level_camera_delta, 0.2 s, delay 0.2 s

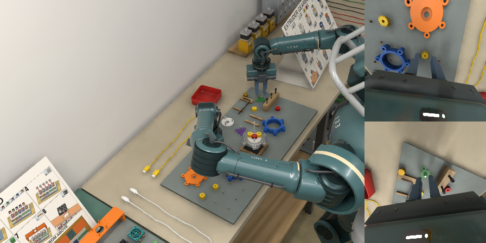R 200 1137 1382, 0 100 0, 100 0 -2, 18. L -17 1144 1056, 0 100 0, -55 0 84, 29. Base. Camera 1193, -7 68 73, 99 10 0

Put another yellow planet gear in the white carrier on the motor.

R500500500 L500518500500503500500
